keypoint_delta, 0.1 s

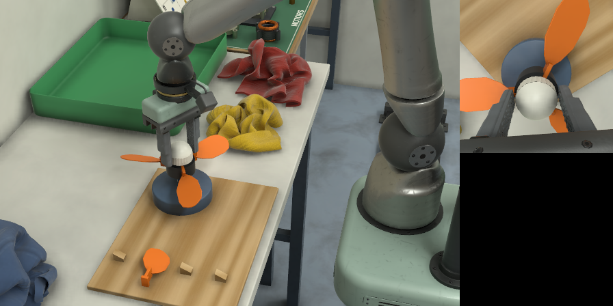R -97 707 968, 0 100 0, -72 0 -69, 50. Camera 816, -1 59 81, 100 1 0

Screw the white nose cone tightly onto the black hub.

R500500500473500517527500482
